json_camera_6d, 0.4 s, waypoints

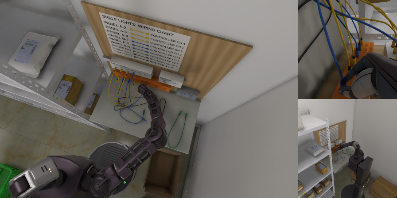R -29 -81 1116, 24 -39 89, -94 -33 10, 1, tips 11 29 105, 13 49 106, 5 37 56, -8 35 50, -18 34 45. Base. Camera 1977, 1 -33 -94
{"arm": {"position": [-0.029, -0.081, 1.116], "rotation": [-0.256, 0.858, 0.446, -0.937, -0.334, 0.104], "gripper": 0.001, "thumb": [0.011, 0.029, 0.105], "index": [0.013, 0.049, 0.106], "middle": [0.005, 0.037, 0.056], "ring": [-0.008, 0.035, 0.050], "little": [-0.018, 0.034, 0.045]}, "base": [0.000, 0.000, 0.000]}

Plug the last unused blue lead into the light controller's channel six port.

{"arm": {"position": [-0.027, -0.084, 1.118], "rotation": [-0.234, 0.865, 0.443, -0.947, -0.305, 0.095], "gripper": 0.000, "thumb": [0.011, 0.042, 0.101], "index": [0.015, 0.037, 0.102], "middle": [0.005, 0.037, 0.054], "ring": [-0.009, 0.035, 0.049], "little": [-0.017, 0.034, 0.044]}, "base": [0.000, 0.000, 0.000]}
